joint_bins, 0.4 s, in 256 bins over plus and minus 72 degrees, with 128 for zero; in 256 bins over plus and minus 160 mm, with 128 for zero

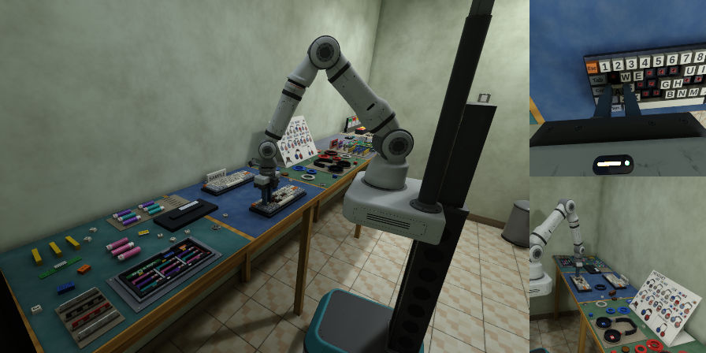R joints -25 39 120 0 22 35, 468 188 44, -1 0 -100, -18 -98 1, 17. Torso joints 592. Base. Camera 35 1050 523, 43 -83 -36, -88 -47 3

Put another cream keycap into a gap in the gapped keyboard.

128 128 128 128 128 128 75 128 128 128 128
